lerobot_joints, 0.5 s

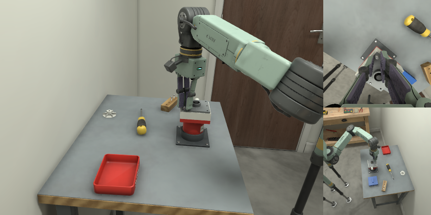R joints -43 106 73 110 69 101 -100, 645 -112 142, 0 1 -100, 49 -87 -1, 15. Torso joints 584. Base. Camera 804 616 473, -10 -90 -43, -99 9 4
{"j1.pos": -42.8, "j2.pos": 105.9, "j3.pos": 72.6, "j4.pos": 109.6, "j5.pos": 69.0, "j6.pos": 100.7, "j7.pos": -100.2, "grip.pos": 12, "t1.pos": 584.1, "forward.pos": 0.0, "left.pos": 0.0, "turn_left.pos": 0.0}

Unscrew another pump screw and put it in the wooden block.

{"j1.pos": -43.8, "j2.pos": 105.4, "j3.pos": 72.2, "j4.pos": 109.8, "j5.pos": 69.2, "j6.pos": 101.2, "j7.pos": -31.1, "grip.pos": 12, "t1.pos": 583.2, "forward.pos": -0.1, "left.pos": 0.0, "turn_left.pos": 0.0}
